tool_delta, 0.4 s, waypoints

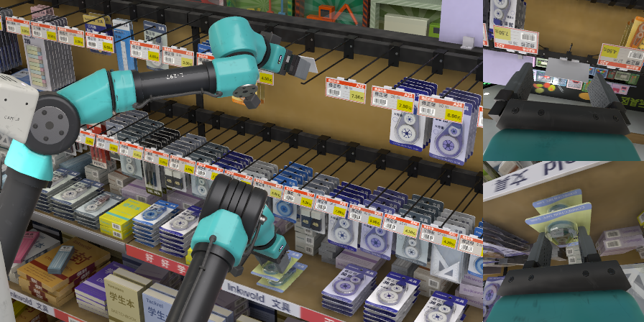R 46 1121 1696, 27 89 36, -80 -1 60, 46. L 73 583 1638, 57 50 65, -76 0 65, 94. Camera 1187, -1 44 90, 100 3 0

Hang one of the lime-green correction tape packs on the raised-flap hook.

R556487402500478503494 L500500500
